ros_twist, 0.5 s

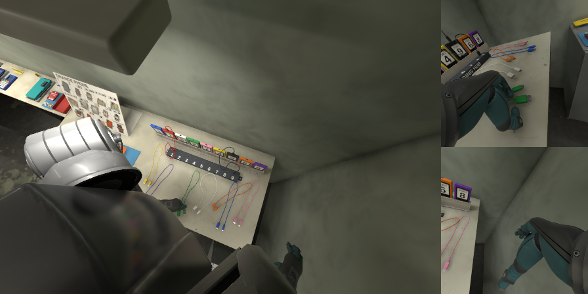R 251 -266 257, -1 0 -100, 100 0 -1, 96, tips 15 -12 123, 21 106 124, 4 106 125, -13 107 122. L -41 138 -4, -4 -21 -98, -94 35 -3, 14, tips 17 -27 106, 17 -68 107, 7 -43 74, -10 -40 66. Base. Camera 191 42 970, 19 25 -95, 80 -59 0

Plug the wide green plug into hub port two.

right_twist: {linear: {x: 0.000, y: 0.000, z: 0.000}, angular: {x: 0.00, y: 0.00, z: 0.00}}
right_gripper: {position: 0.096}
right_thumb: {thumb_x: 0.000, thumb_y: 0.000, thumb_z: 0.000}
right_index: {index_x: 0.000, index_y: 0.000, index_z: 0.000}
right_middle: {middle_x: 0.000, middle_y: 0.000, middle_z: 0.000}
right_ring: {ring_x: 0.000, ring_y: 0.000, ring_z: 0.000}
left_twist: {linear: {x: -0.025, y: -0.019, z: -0.002}, angular: {x: 0.01, y: 0.01, z: -0.14}}
left_gripper: {position: 0.014}
left_thumb: {thumb_x: 0.000, thumb_y: 0.003, thumb_z: 0.000}
left_index: {index_x: 0.000, index_y: 0.003, index_z: 0.002}
left_middle: {middle_x: 0.000, middle_y: 0.000, middle_z: 0.000}
left_ring: {ring_x: 0.000, ring_y: 0.000, ring_z: 0.000}
cmd_vel: {linear: {x: 0.000, y: 0.000}, angular: {z: 0.000}}
